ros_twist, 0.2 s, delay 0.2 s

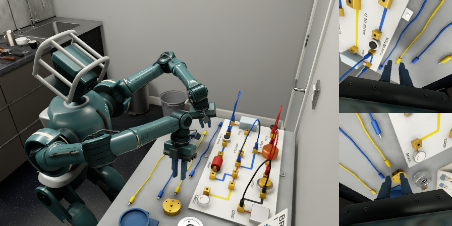R 497 -79 96, 8 -31 -95, 97 -21 15, 24. L 504 259 95, 11 33 -94, -95 -23 -19, 20. Base. Camera 749 -781 844, -32 78 -54, 93 37 -2

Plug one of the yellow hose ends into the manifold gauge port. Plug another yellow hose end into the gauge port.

right_twist: {linear: {x: -0.009, y: 0.009, z: -0.069}, angular: {x: -0.45, y: 0.29, z: 0.28}}
right_gripper: {position: 0.024}
left_twist: {linear: {x: -0.011, y: 0.064, z: -0.069}, angular: {x: 0.44, y: 0.35, z: -0.35}}
left_gripper: {position: 0.020}
cmd_vel: {linear: {x: 0.000, y: 0.000}, angular: {z: 0.00}}
